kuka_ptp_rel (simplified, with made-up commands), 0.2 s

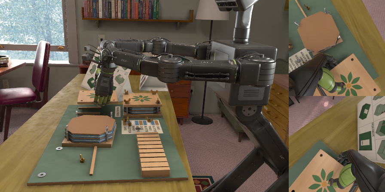R joints 92 34 -89 56 88 -80 106, 653 -251 122, 11 64 -76, 20 -77 -61, 61, tips 15 9 124, 21 85 125, 4 85 125, -13 84 121, -27 87 109. L joints 89 -6 -83 40 81 -78 141, 642 -101 126, 22 -72 -66, -9 -69 72, 60, tips 15 -9 124, 21 -85 125, 4 -85 125, -12 -85 122, -28 -87 109. Torso joints 395. Base. Camera 547 1094 508, -10 -95 -31, -99 10 2

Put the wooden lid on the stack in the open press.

R: PTP_REL {A1 2.00, A2 -1.60, A3 0.55, A4 1.33, A5 -0.43, A6 -2.82, A7 4.24}
R: GRIP(46.2)
R: SET_index({index_x 0.0, index_y -1.7, index_z 0.1})
R: SET_middle({middle_x 0.0, middle_y -1.0, middle_z 0.0})
L: PTP_REL {A1 1.58, A2 3.10, A3 1.53, A4 2.58, A5 0.76, A6 -2.95, A7 -1.79}
L: GRIP(44.9)
